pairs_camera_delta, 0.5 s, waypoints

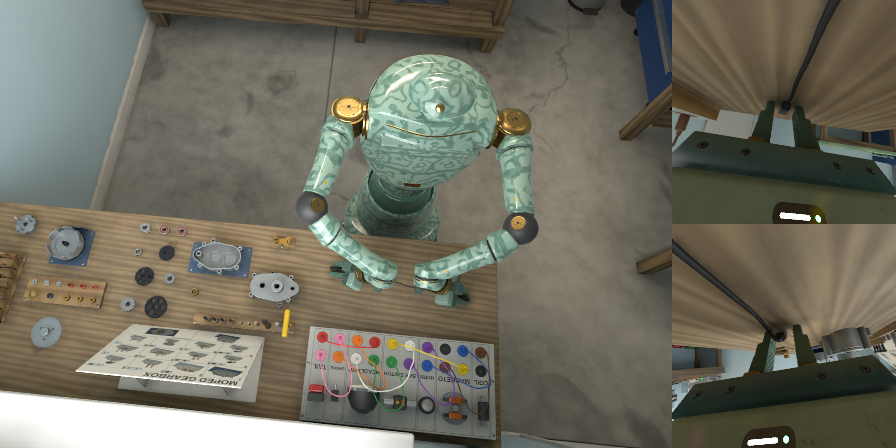R -2 149 1499, -68 2 73, -33 89 -33, 25. L 411 237 1470, 68 41 61, 26 -91 32, 26. Base. Camera 1477, 1 -34 -94

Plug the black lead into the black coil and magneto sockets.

R: position x=+0 y=+1 z=+3 rotation rx=-0.1 ry=+0.4 rz=-0.2 grip=-25 | L: position x=+0 y=+1 z=+3 grip=-26 | base forward=+0 left=+0 turn_left=+0.0
